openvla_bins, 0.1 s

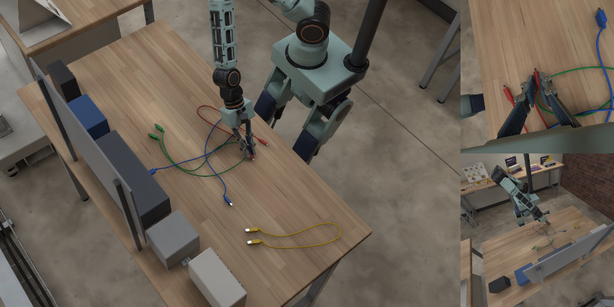R 64 -10 1692, 27 81 52, -80 49 -34, 11. Base. Camera 1451, 3 -53 -85

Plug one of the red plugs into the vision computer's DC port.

125 125 117 127 129 132 0 128 128 128
